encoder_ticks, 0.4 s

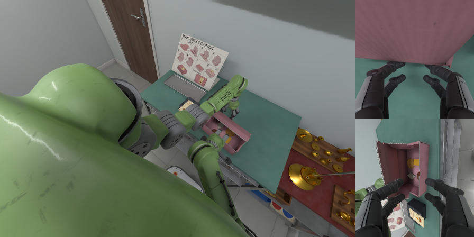R joints -64 -47 70 98 97 125 12, 361 15 992, 66 -7 -74, -74 8 -67, 44, tips 19 -31 147, 18 30 147, -18 30 147, -18 -31 146. L joints -10 41 7 50 149 120 54, 633 52 860, -2 -17 -99, 11 98 -17, 40, tips 18 28 147, 18 -28 147, -18 -28 147, -18 28 147. Torso joints 727. Base. Camera 84 42 1557, 38 31 -87, 64 -77 0
1320,1513,2840,3159,3147,3467,2185,44,19,-31,147,18,30,147,-18,30,147,-18,-31,146,1929,2513,2131,2617,3741,3418,2663,40,18,28,147,18,-28,147,-18,-28,147,-18,28,147,727,0,0,2048

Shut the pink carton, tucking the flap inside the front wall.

1307,1512,2819,3175,3125,3431,2212,41,19,-27,147,18,27,147,-18,27,147,-18,-29,147,1929,2513,2131,2617,3741,3419,2661,39,18,28,147,18,-28,147,-18,-28,147,-18,28,147,727,0,0,2048
